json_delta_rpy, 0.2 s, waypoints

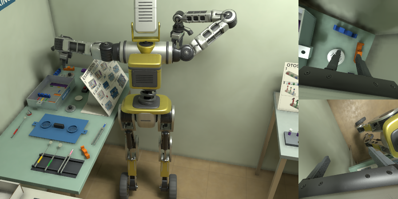R 249 -181 1133, 0 0 -100, -94 34 0, 110. L 417 618 902, 12 22 -97, 99 -7 11, 42. Base. Camera -1548 -123 2105, 79 6 -61, 6 -100 -1

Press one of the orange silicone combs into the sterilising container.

{"right": {"position": {"x": 0.0, "y": -0.1, "z": 0.0}}, "left": {"position": {"x": 36.3, "y": -9.0, "z": -4.9}, "rotation": {"roll": -2.5, "pitch": -0.6, "yaw": 0.5}}, "base": {"forward": 0.1, "left": 0.0, "turn_left": 0.0}}
